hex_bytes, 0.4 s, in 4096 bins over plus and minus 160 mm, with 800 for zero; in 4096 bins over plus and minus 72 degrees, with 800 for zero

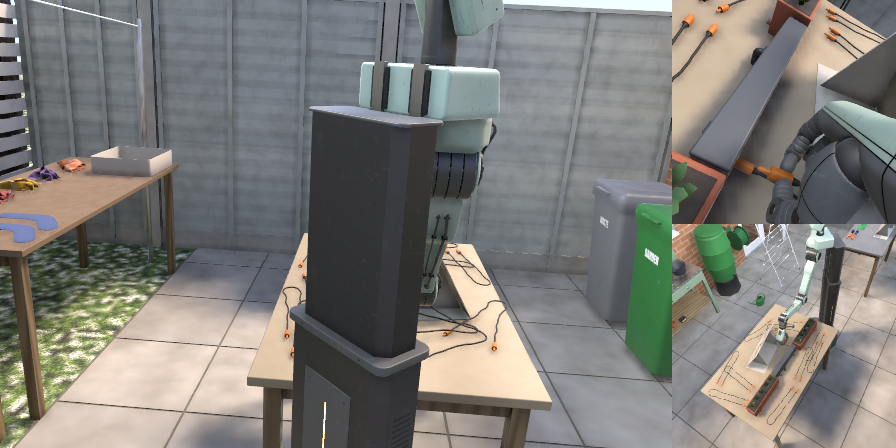R 200 721 1650, -16 95 -26, 15 28 95, 1, tips 23 41 128, 25 69 130, 8 54 76, -13 52 67. Base. Camera 803, 1 30 96, 100 -5 0

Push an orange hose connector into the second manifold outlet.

867A3F99284481886BFFF800800800800800800800800800800800800800800800
